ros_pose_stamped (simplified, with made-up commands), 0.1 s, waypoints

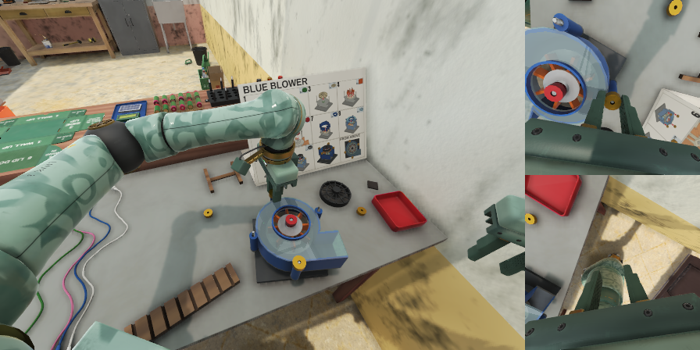R 390 -320 175, 0 0 -100, -30 -95 0, 34. L 470 76 134, 0 0 -100, 81 59 0, 23. Base. Head 15 46. Camera 155 21 525, 67 18 -72, 26 -97 0
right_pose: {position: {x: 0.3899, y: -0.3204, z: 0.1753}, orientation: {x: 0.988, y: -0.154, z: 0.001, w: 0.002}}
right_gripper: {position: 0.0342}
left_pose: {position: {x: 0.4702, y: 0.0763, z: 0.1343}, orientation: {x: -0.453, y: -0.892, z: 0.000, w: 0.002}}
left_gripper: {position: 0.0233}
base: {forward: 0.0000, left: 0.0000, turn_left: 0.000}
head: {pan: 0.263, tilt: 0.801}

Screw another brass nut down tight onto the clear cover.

right_pose: {position: {x: 0.3907, y: -0.3204, z: 0.1755}, orientation: {x: 0.988, y: -0.152, z: -0.002, w: 0.000}}
left_pose: {position: {x: 0.4704, y: 0.0766, z: 0.1341}, orientation: {x: -0.445, y: -0.895, z: 0.000, w: 0.002}}
left_gripper: {position: 0.0343}
base: {forward: 0.0002, left: -0.0002, turn_left: -0.001}
head: {pan: 0.253, tilt: 0.802}
